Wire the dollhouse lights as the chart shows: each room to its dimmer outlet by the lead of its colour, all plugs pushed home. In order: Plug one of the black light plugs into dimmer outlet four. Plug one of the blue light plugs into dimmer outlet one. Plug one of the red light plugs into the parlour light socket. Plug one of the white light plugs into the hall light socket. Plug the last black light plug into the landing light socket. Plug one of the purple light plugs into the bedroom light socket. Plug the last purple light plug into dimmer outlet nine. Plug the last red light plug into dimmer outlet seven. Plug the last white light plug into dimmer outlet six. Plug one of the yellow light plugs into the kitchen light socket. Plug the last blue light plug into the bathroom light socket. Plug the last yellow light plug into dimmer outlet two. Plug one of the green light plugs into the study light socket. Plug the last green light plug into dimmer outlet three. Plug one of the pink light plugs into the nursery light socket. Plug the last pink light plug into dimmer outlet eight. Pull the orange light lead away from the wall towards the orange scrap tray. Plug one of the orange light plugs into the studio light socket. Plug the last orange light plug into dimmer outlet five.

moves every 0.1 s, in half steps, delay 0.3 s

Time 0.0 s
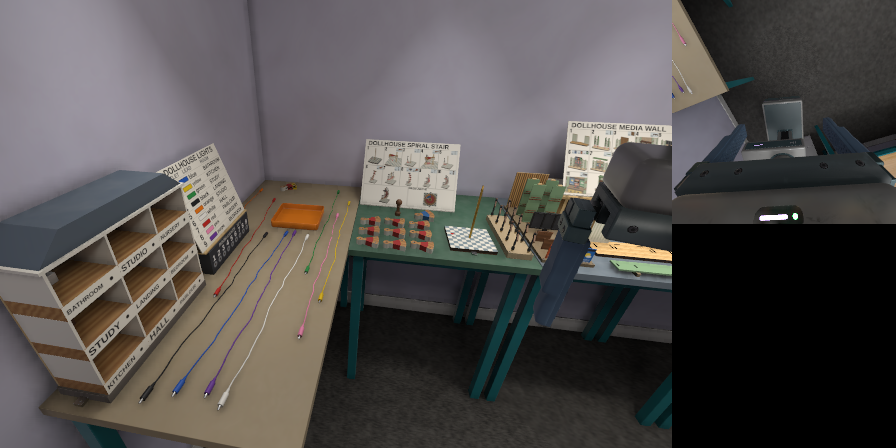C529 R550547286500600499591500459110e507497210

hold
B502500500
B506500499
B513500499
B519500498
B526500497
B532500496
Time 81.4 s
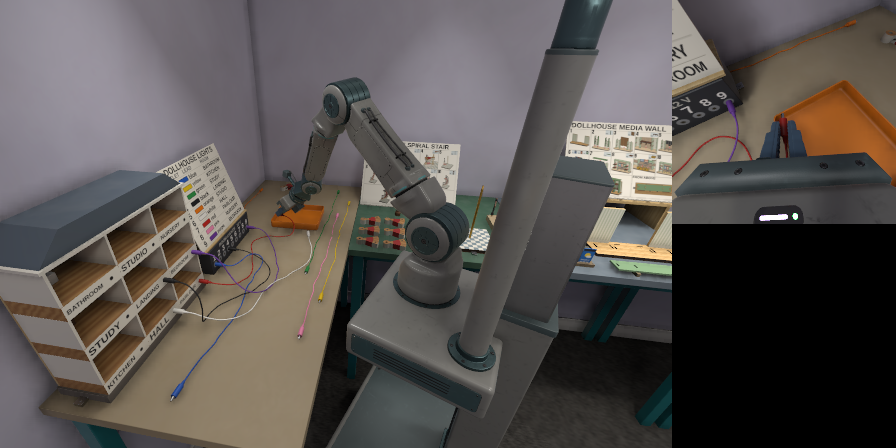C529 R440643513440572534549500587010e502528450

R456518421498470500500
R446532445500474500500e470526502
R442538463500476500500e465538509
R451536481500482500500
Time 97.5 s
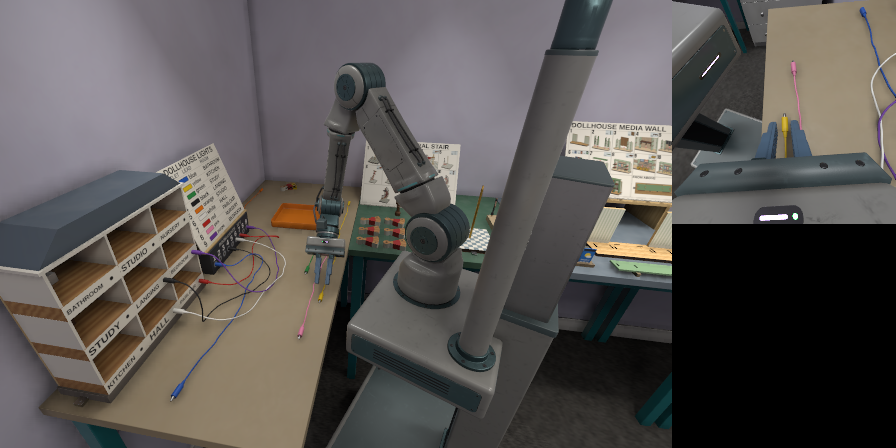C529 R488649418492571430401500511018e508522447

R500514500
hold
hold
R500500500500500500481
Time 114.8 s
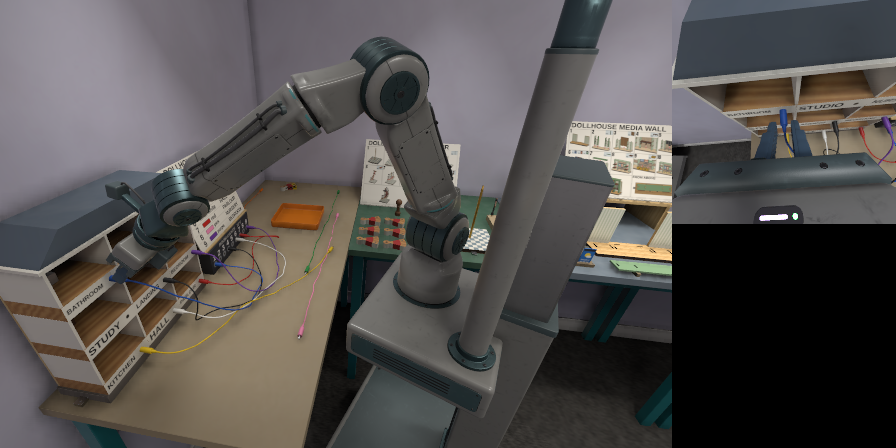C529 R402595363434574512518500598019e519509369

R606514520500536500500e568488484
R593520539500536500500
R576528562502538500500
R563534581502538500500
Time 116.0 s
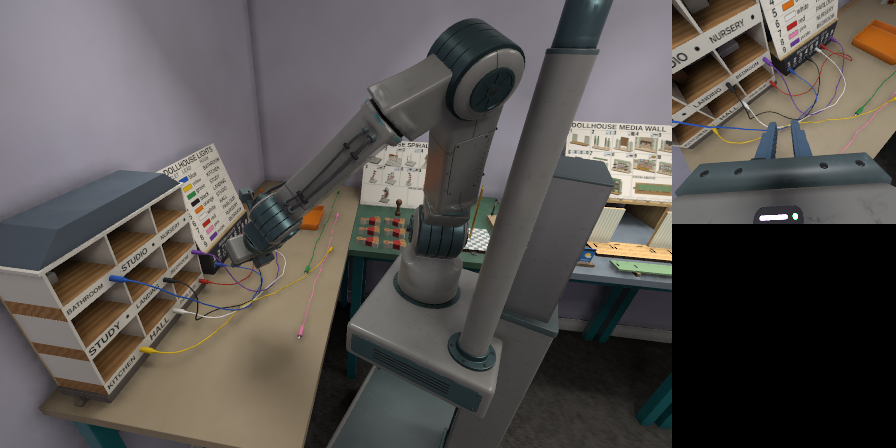C529 R448608397457573553577500563019e538508359

R552538598500536500500
R552540596500536500500
R554540595500534500500
R554538595502534500500
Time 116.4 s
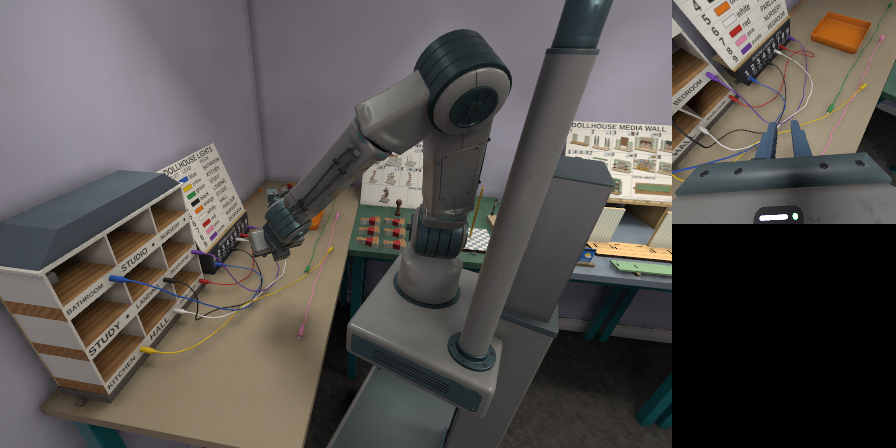C529 R458616416471573562591500542019e531512354

R554538595502536500500
R552538596500536500500
R552538598500536500500
R554538597500534500500
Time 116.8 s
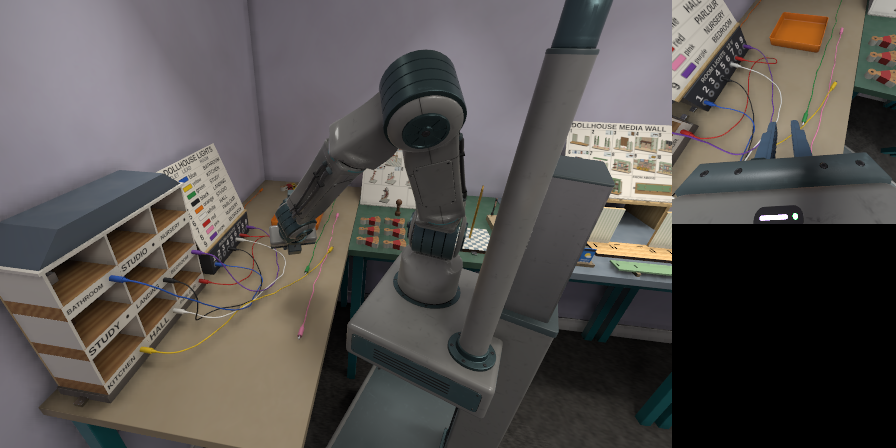C529 R469624436487572568598500520019e517519353

R553540593500534500500
R552542589500534500500e414536570
R551548582500534498500
R548552566500532500500
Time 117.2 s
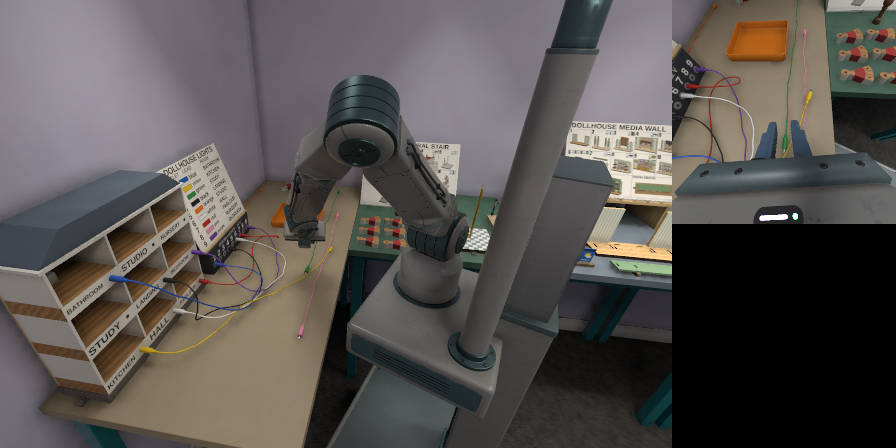C529 R479632455504572569600500495019e498526361

R537546544500526500500
R525534524500516500500
R512518510500508500500
hold
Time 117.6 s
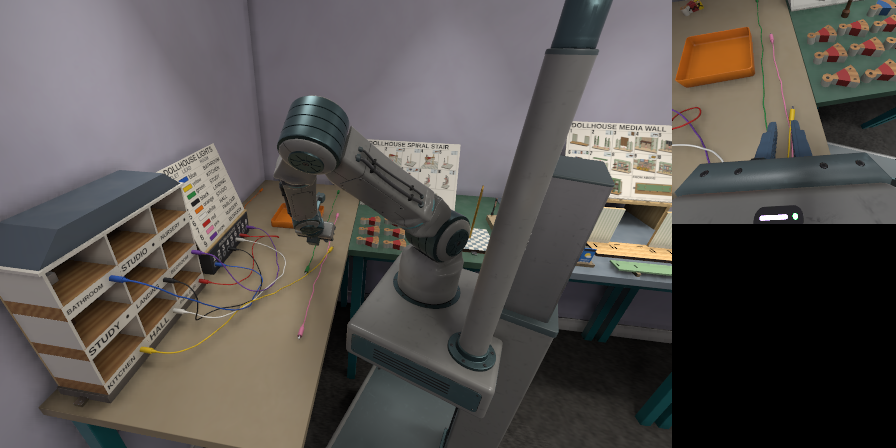C529 R489642471520572566596499472019e483535375

R500500500
hold
hold
R504506507
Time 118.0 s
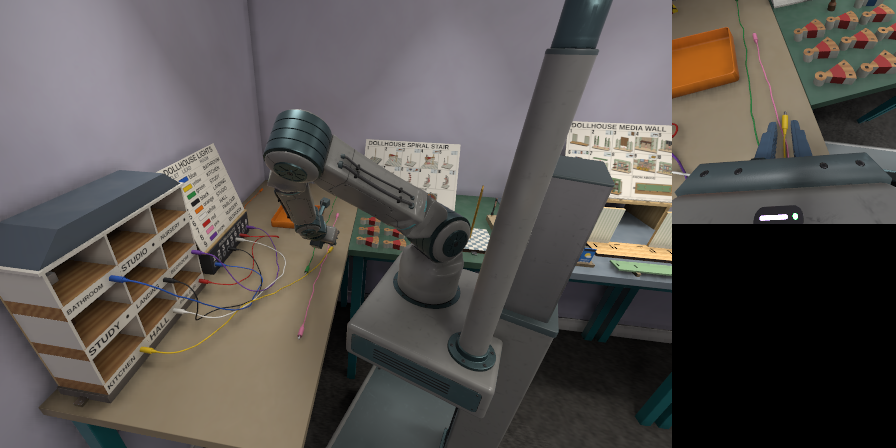C529 R491645473524572565594499466019e481537376

R507516517
R511528524
R511536526
R508536519
R504532509
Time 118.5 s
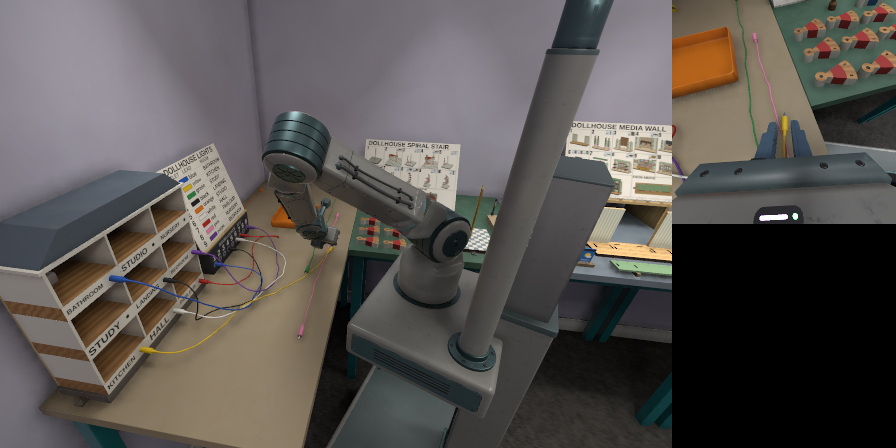C529 R492647475524572565594499467019e478540379

R500522502
R500512500
R500506500
hold
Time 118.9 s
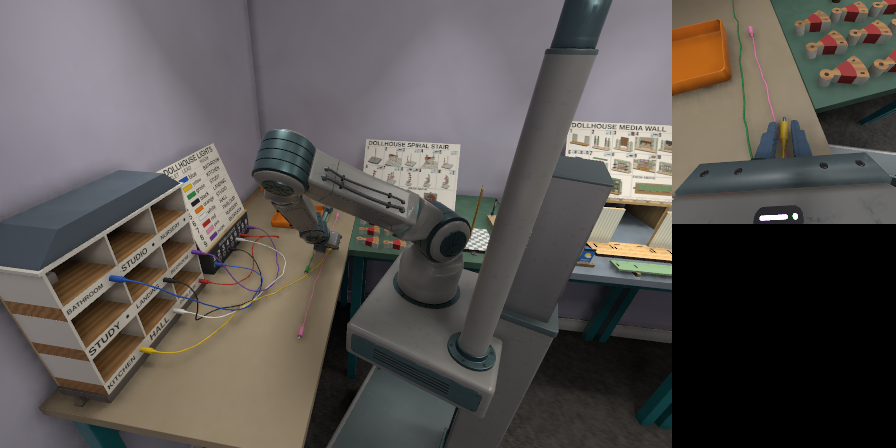C529 R494654478524572565594499467019e473548381

hold
R500500500500500500481
hold
hold
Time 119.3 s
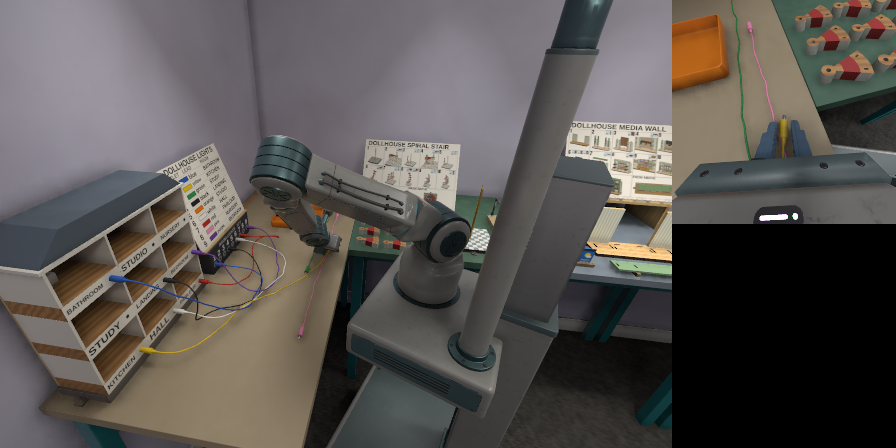C529 R494655478524572565594499467019e472548381

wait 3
R502486500
R502474500
R500464500
R500466502
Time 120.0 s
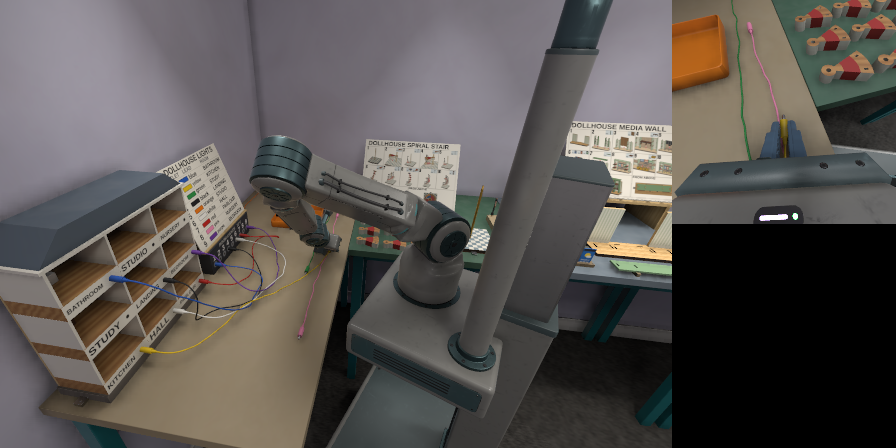C529 R494655478524572565594499467010e473548381

R498478500
R500492500
hold
hold
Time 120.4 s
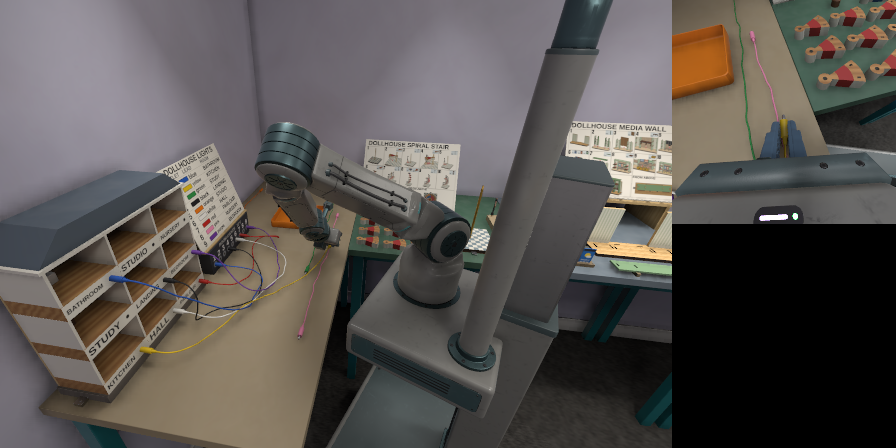C529 R494649478524572565594500466010e477541381

R494490501498492500500
R487480498494484501500
R475474487487472505500
R460474473482462504500
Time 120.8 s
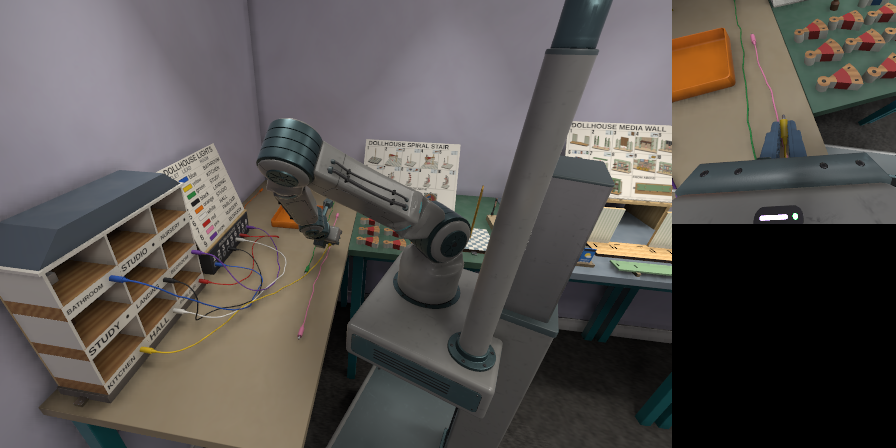C529 R494648478523572565594499467010e477541380

R446482454480452504500
R437492437480448502500
R430500426482446500500
R430500424483446497500
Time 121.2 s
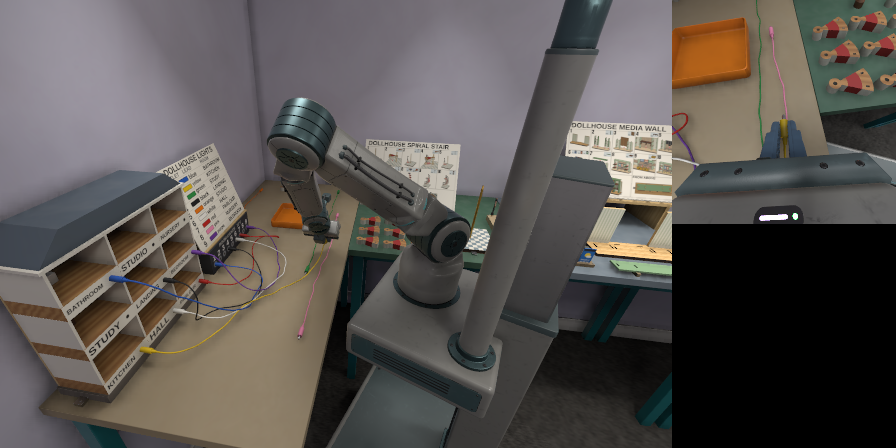C529 R487643474508578562599499488010e486528382

R429502422487446496500
R428502423489446498500e526482485
R422504434494446499500e508500478
R417506451498444500500e494512481
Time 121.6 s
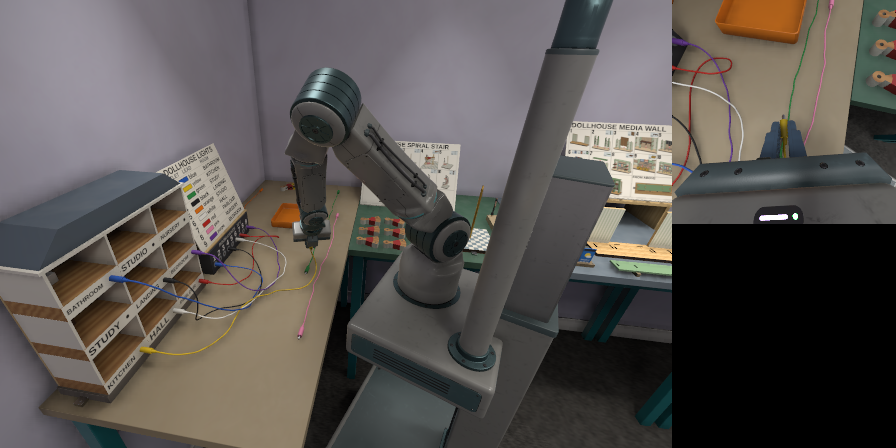C529 R474643460488585550597499525010e495520382

R412510477503446504500
R407514496505448505500
R404516507508448509500
R404516511508448511500
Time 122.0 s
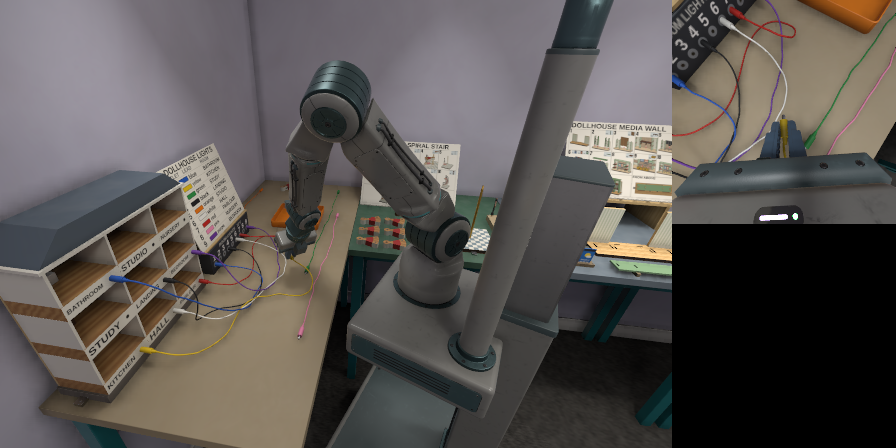C529 R458644447471587539580500560010e494522377

R405516513509448515500e437578490
R407516514510450518500
R409516514508450521500
R417514512508454521500
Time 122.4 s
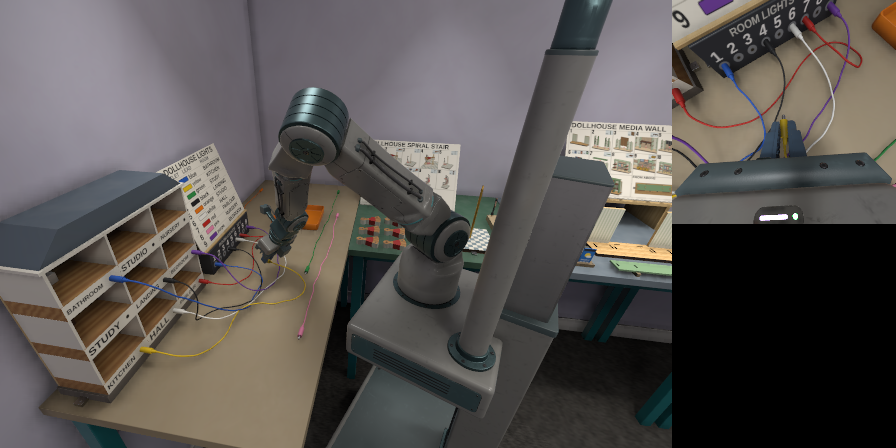C529 R439647448453583530554500584010e483534376

R437510511505466515500e463552528
R458506506502478512500e475536519
R480502502501488506500
hold
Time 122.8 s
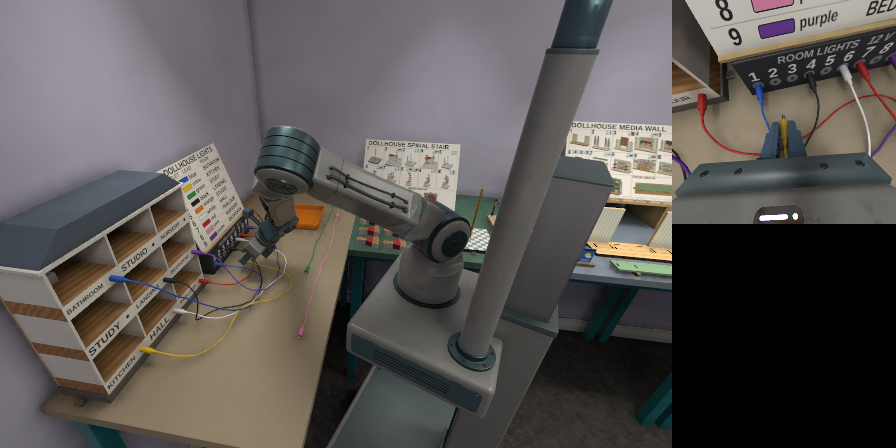C529 R421651450435575515523500597010e473548380

hold
R500498500
hold
R496498503
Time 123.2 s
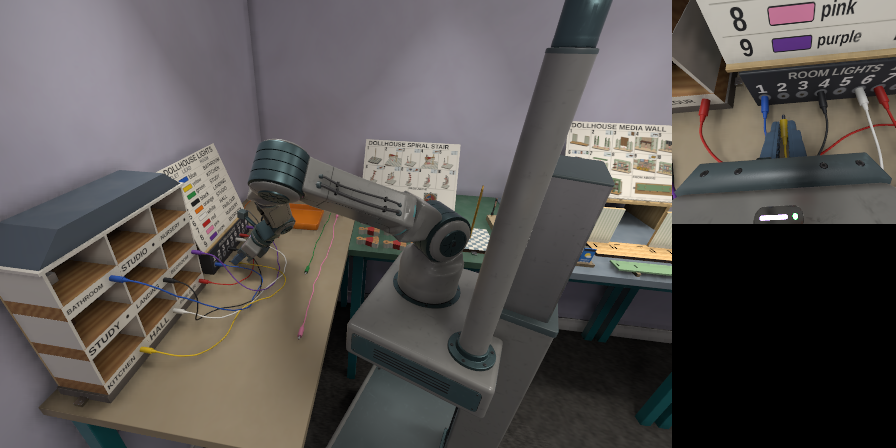C529 R417651451432572511515500599010e471550381

R493498504
R483496505
R477494507500498502500
R473494507
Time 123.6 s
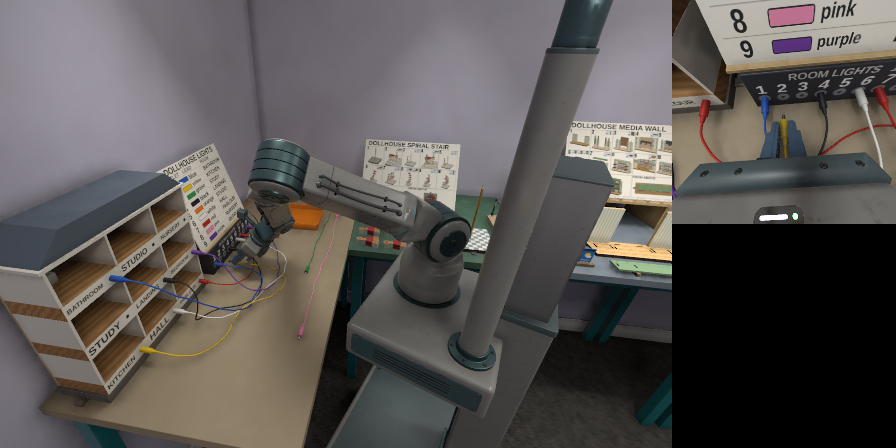C529 R416651451432572511516500599010e471550381

R477498507
R478498504e496506503
R482498502e498508500
R482498502e498506500
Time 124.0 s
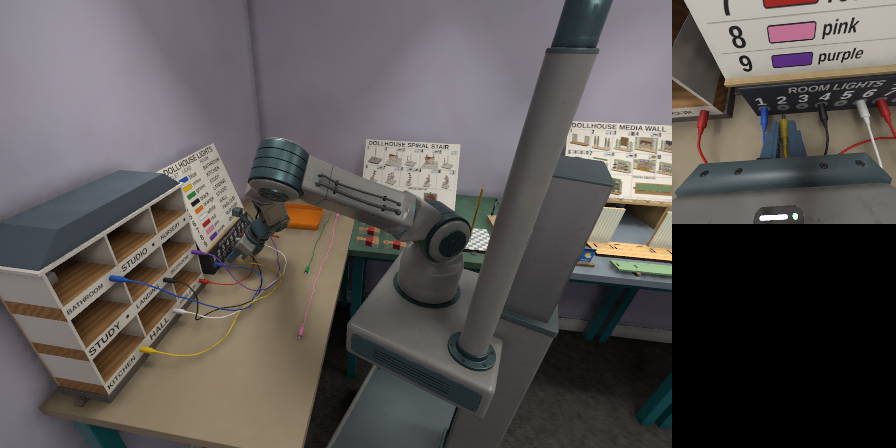C529 R411650453431572510515500599010e471550383

R482500504e497504505
R480500504e497504505
R476500505e497506505
R476500503e496508503
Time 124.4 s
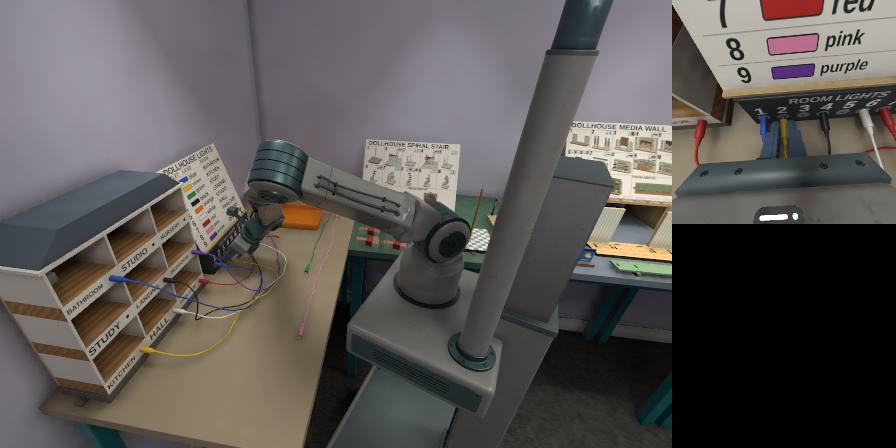C529 R409650453432572510515500599010e471551384

R478500504
R476500505
hold
hold
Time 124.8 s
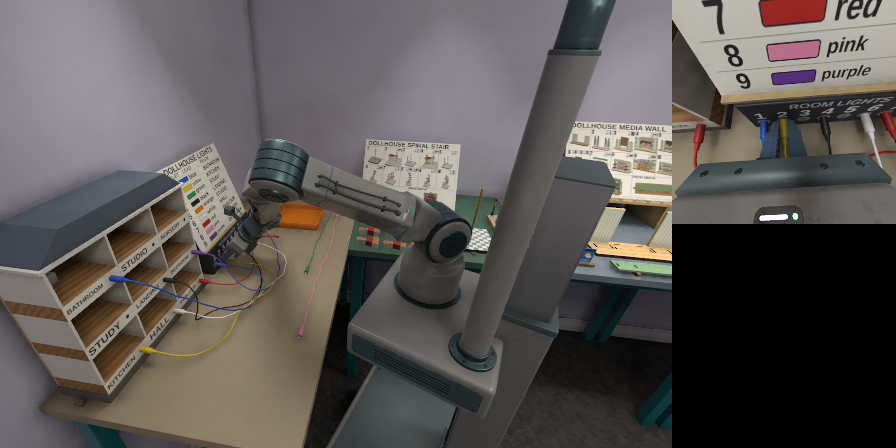C529 R407650453433573510515500599010e470551385

R490500502
R500500500
R504500499
R502500500500500502510
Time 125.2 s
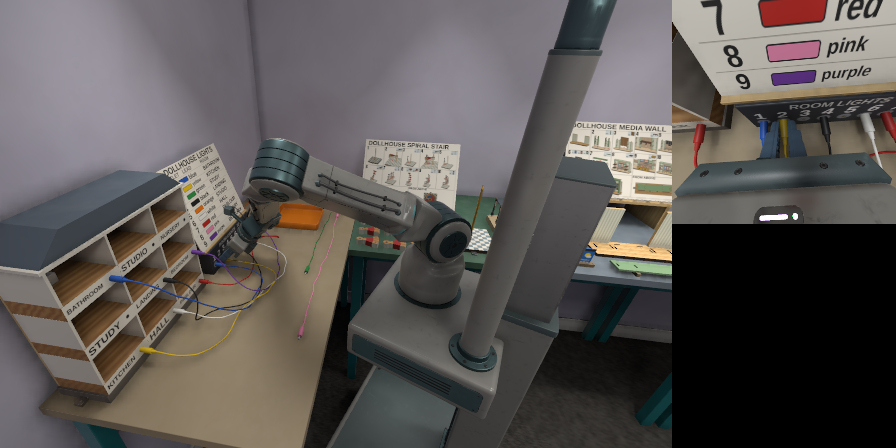C529 R407650453433573510515500599010e471551385

R502500500500500500508
hold
hold
hold
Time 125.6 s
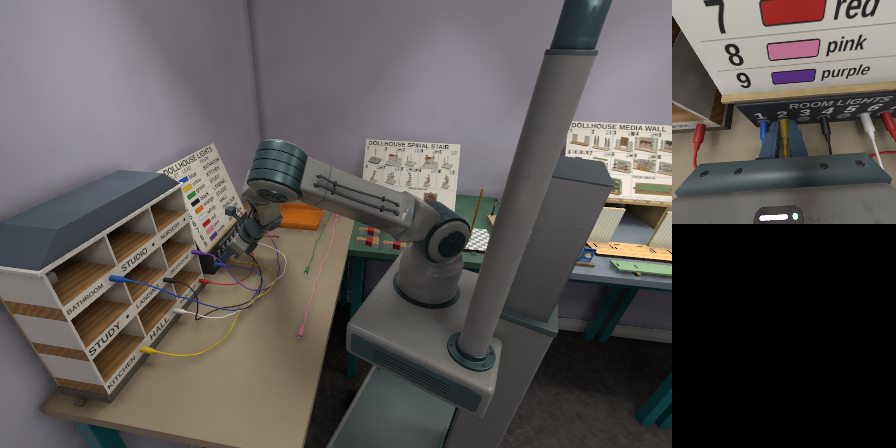C529 R408650453431572511515500599018e470551384

hold
R508494498
R518488496
R535478493500496500500e513478493
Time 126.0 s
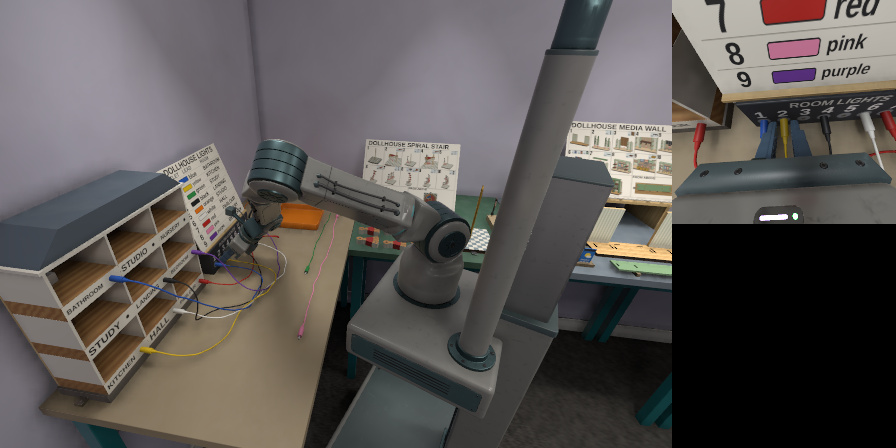C529 R408650453431572511515500599018e471551384

R551474492500490500500e515472495
R567474489500478500500e514470509
R579478486500466500500e509474527
R591486484498452500500e500484543
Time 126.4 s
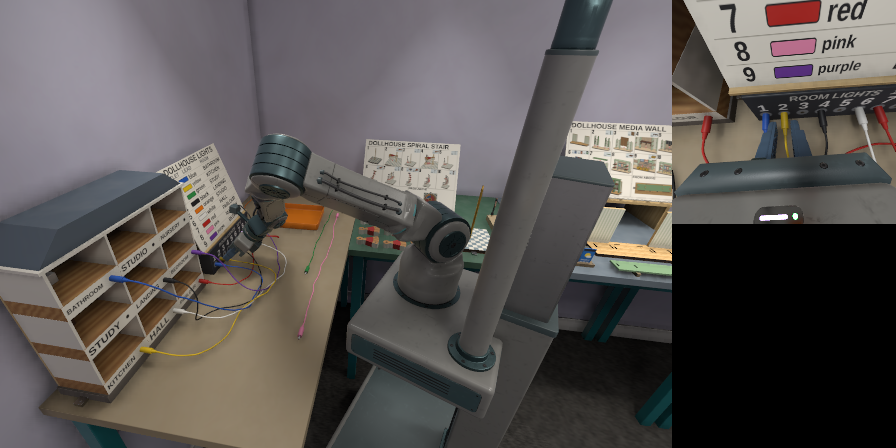C529 R414647452431572508512500599018e473547383

R595490483498444500500
R597494483500440498500
R596492481500440498500e496498560
R598492480500440500500e495504556
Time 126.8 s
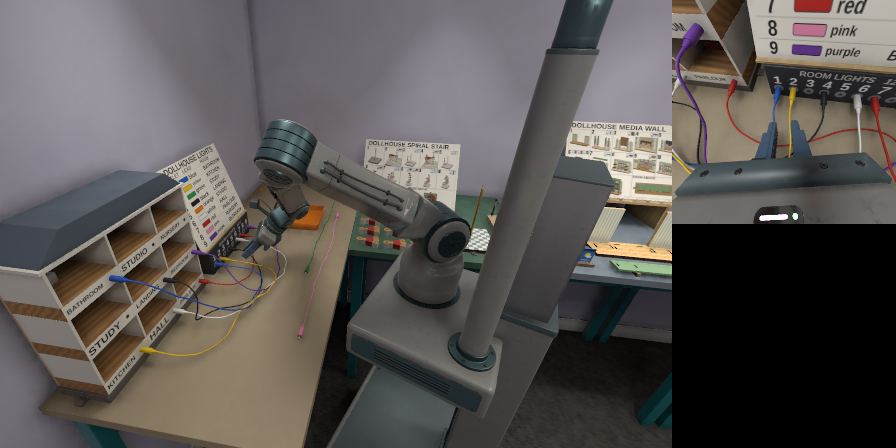C529 R431643449431572488482500598018e474543390

R598492482498440500500e493508555
R598494493498440498500e493512558
R593494504500440498500e494514560
R586498524500440500500e491524569
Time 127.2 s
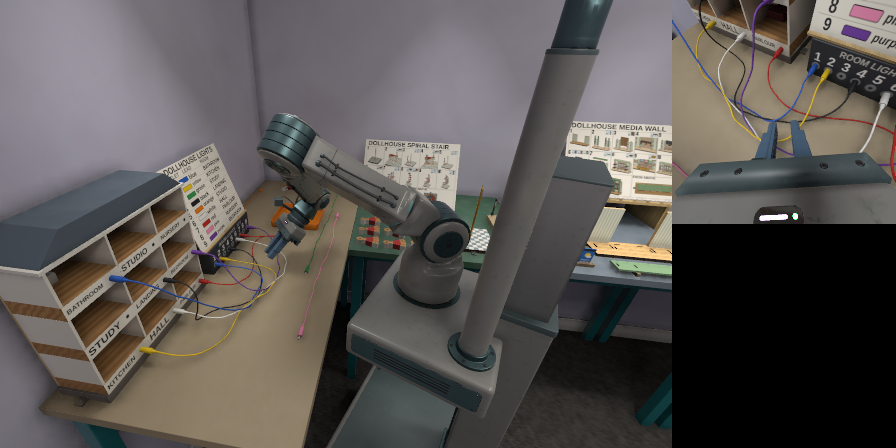C529 R451641445442572461445500583018e473543401

R577500540500440500500e490532573
R568512546500442498500e494532575
R554520538500448498500e506518570
R537526521500460498500e506512550
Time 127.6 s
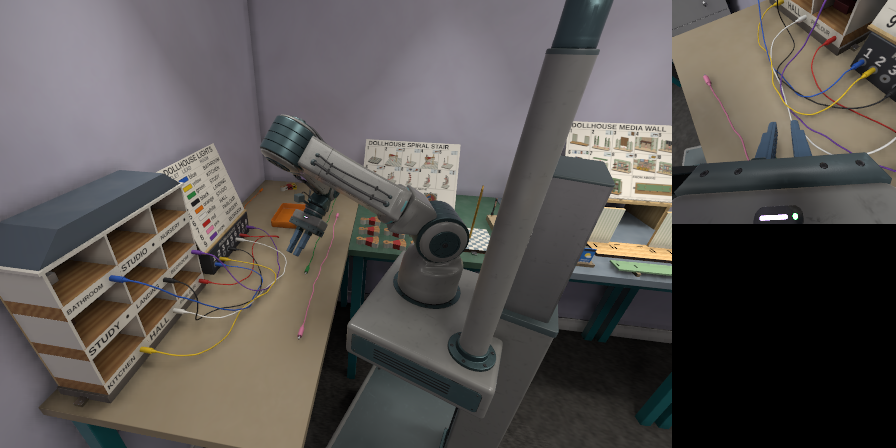C529 R470640450465572439413500550018e471547414

R518524511500472500500e501512526
R506514501e495514505
R502506500e498506500
R502500500500500500500
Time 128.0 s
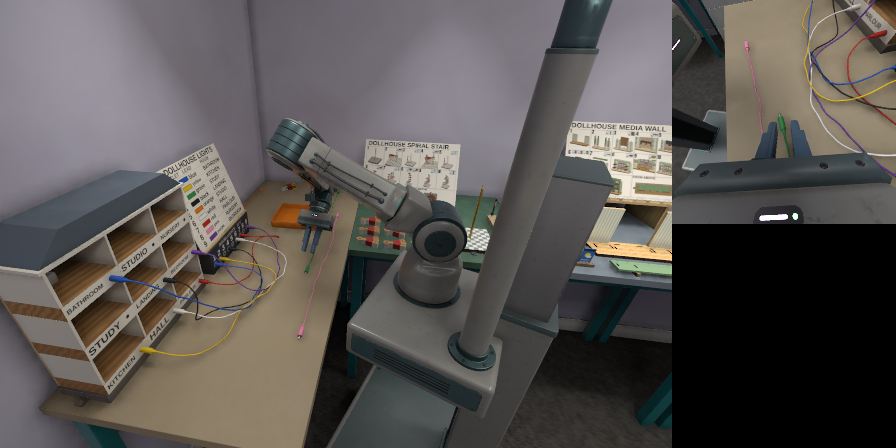C529 R476644454481571432404501528018e472550425

hold
hold
R498508490
R496518482500498500500
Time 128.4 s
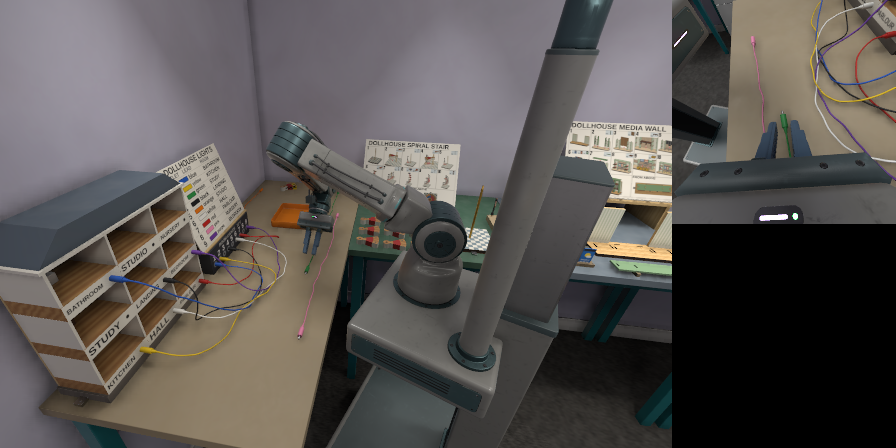C529 R476645454483571432403501525018e471551425

R495530473
R492536469
R495538476
R498534488502498500500
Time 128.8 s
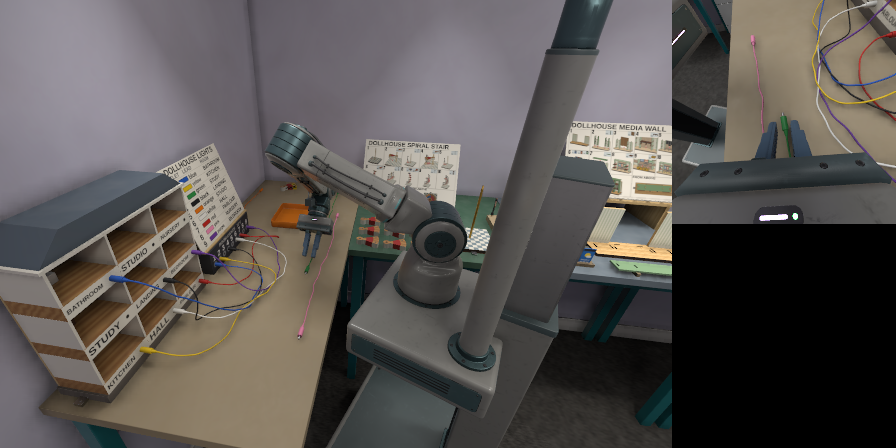C529 R476648451483571432403501525018e470552424

R500524498
R500514500e494514499
Re496510499
hold
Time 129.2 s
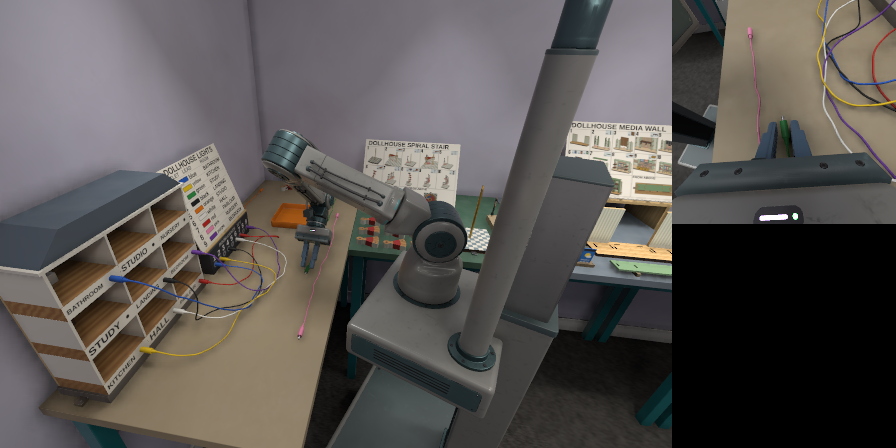C529 R475655448484572432403501524018e469556423

hold
R500500500500500500481
hold
hold
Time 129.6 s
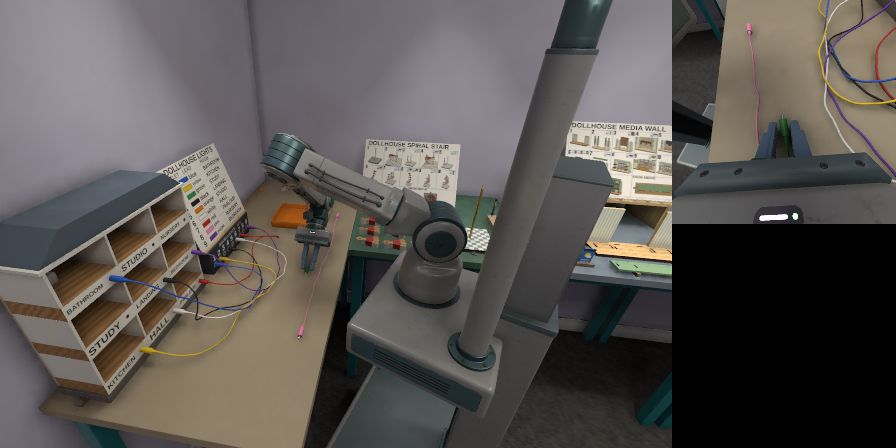C529 R475656448484572432403501524018e468557423

hold
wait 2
R500492500
R500480500500502500500
R498460500502506502500
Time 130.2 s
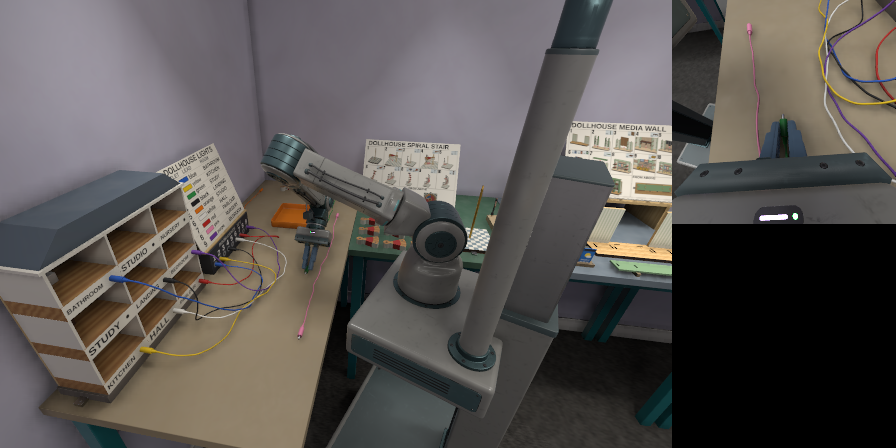C529 R475656448484572432403501524010e468557423

R493444497507512503500
R485436487513520502500e522434447
R476438474517530503500e525430422
R461452457519536502500
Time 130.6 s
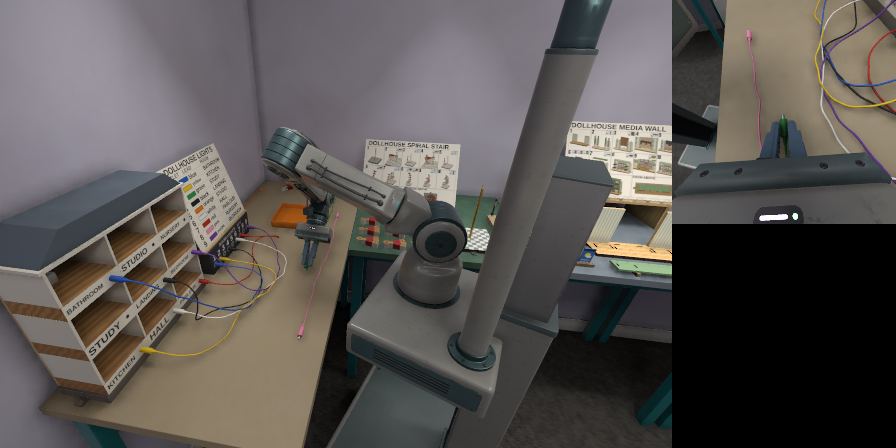C529 R474649448481573434404499528010e470550420

R450466443521538502500
R443478428521540502500e543444367
R443482418521542502500e555452356
R444484411517542503500e567460354
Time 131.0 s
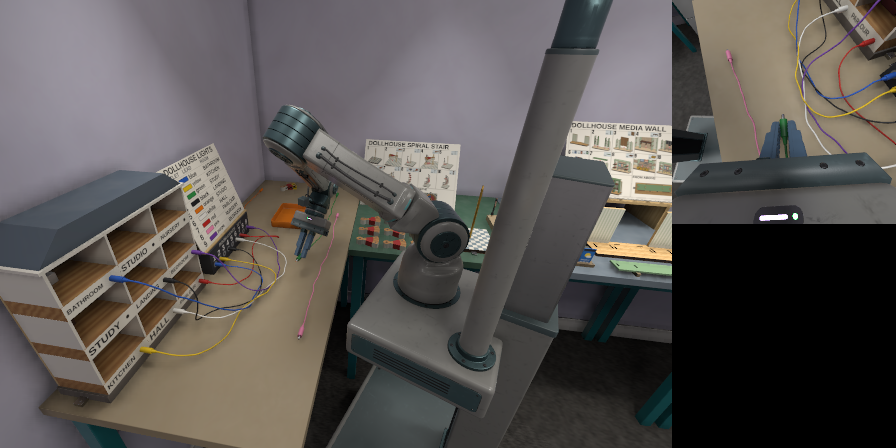C529 R467639440466580451413493548010e477537401

R445484407515540503500e580466358
R448484402513540504500e593474361
R453484399513540504500e604480367
R457484396511540506500e613488380
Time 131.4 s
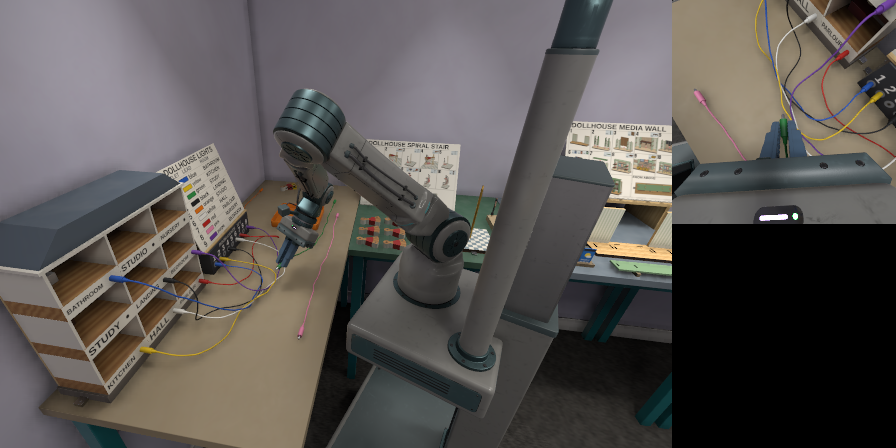C529 R456636423454585473430484570010e490528373

R461484396510538508500e616494395
R465484395508536511500e615502410
R467484396508536511500e608504428
R470484400509536513500e597504446
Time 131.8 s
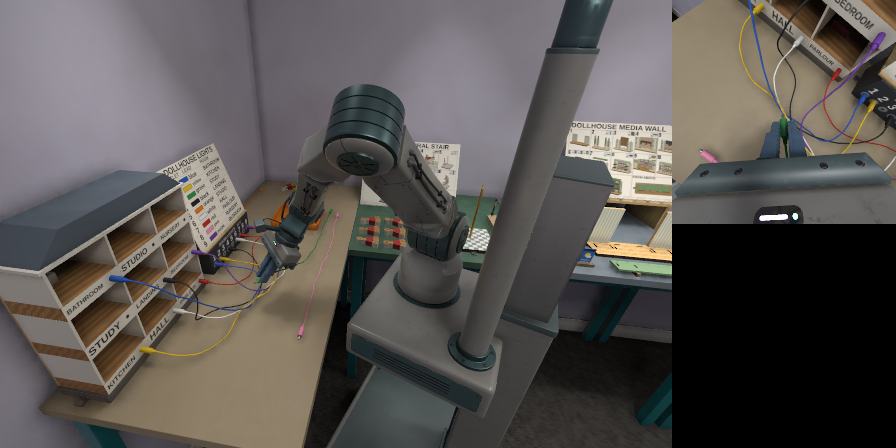C529 R447633402446584494453476585010e512525349

R473484403509536515500e583498467
R476484409509534516500e562492486
R477484413509534516500e539486500
R477484417509532516500e518488507
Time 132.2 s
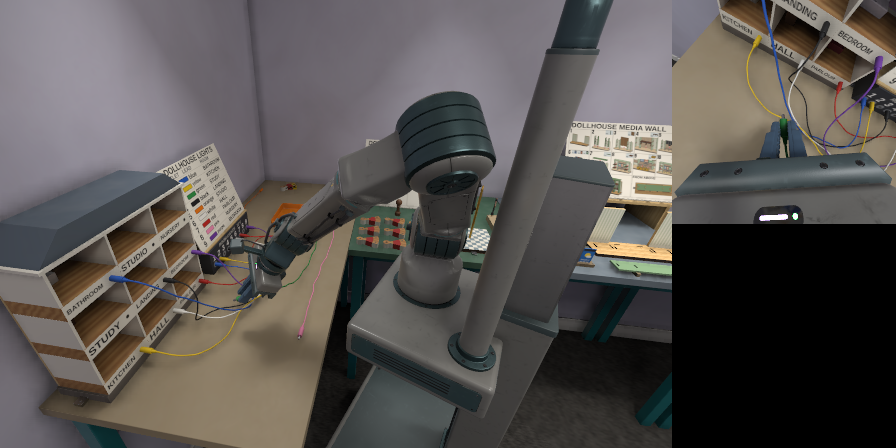C529 R442630382440579514478467592010e531525337

R474482422511530516500e500498502
R463486436511524514500e479510496
R450490453508518511500
R433494481505512507500
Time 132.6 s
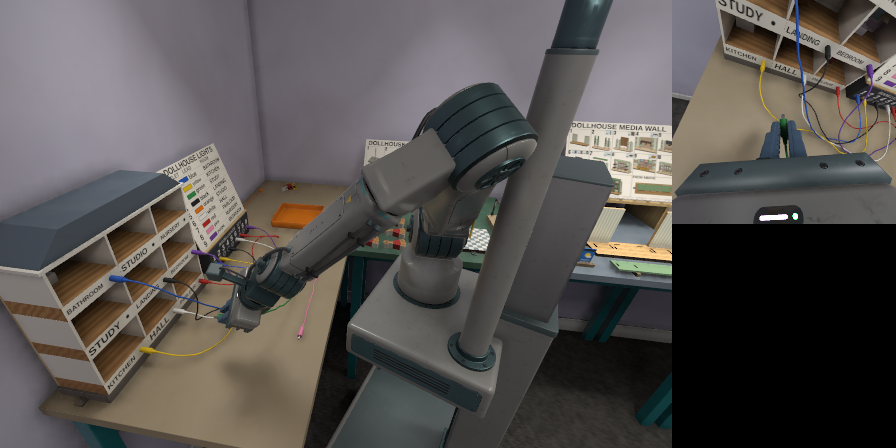C529 R437626365436570533503460592010e536523338

R422496499
R415498513
R413500515
R420500516
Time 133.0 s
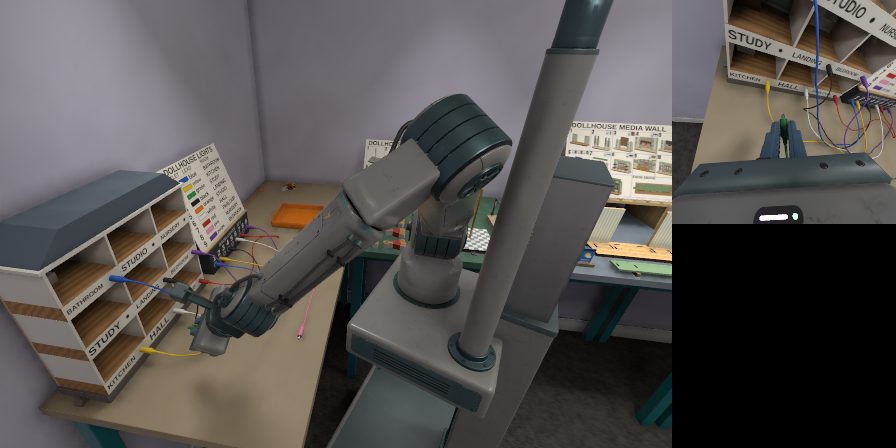C529 R425625359437565542514456589010e527527337

R429498512
R447498511
R465500507
R482500504
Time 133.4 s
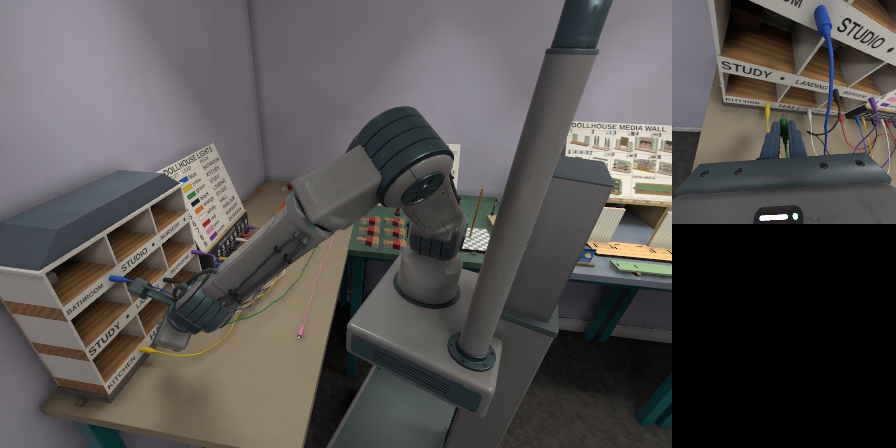C529 R408625362437565542513456589010e513531341

hold
hold
hold
R496498501
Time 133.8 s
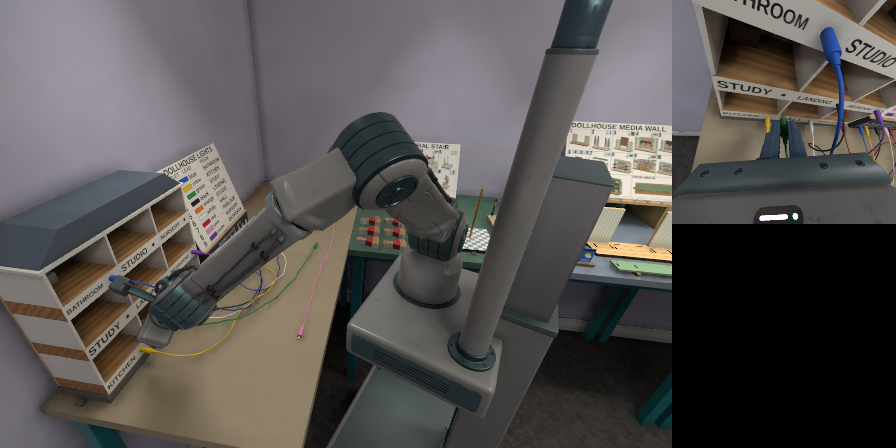C529 R403625362436565541513456589010e510532343

R488496502500502500500
R478494504500504500500
R474492503
R474494505500502502500
R478496504
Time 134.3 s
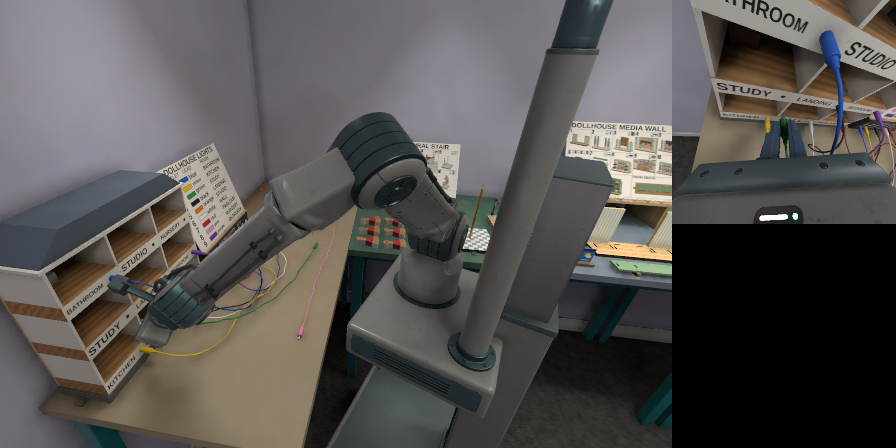C529 R402624363437565542514456589010e508533344

R480498504
R482498504
R482498504
R482498504
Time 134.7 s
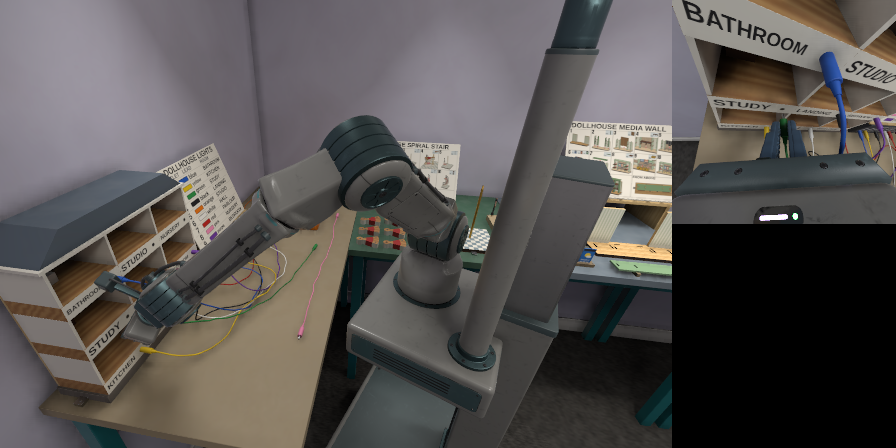C529 R397624363437564543516456589010e505534345

R480498504
R478498504
R480498504
R480498504
